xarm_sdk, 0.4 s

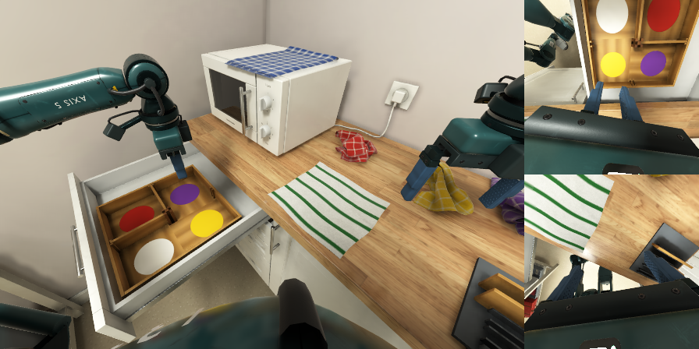R 361 -256 348, 0 -1 -100, 1 -100 1, 110. L 442 261 275, 1 1 -100, 83 56 1, 30. Base. Head 8 42. Camera 112 12 582, 73 10 -67, 14 -99 0
right.set_servo_cartesian([360.7, -255.5, 348.2, 179.7, -0.2, 0.5])
right.set_gripper_position(850)
left.set_servo_cartesian([442.3, 260.6, 274.5, 179.3, -0.1, 124.3])
left.set_gripper_position(235)
base.move(0.0, 0.0, 0.0)
head.move(8.1, 42.1)

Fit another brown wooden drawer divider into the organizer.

right.set_servo_cartesian([360.6, -255.4, 348.3, 179.7, -0.2, 0.5])
left.set_servo_cartesian([456.5, 207.0, 299.3, 179.4, -0.1, 120.1])
head.move(8.2, 42.0)
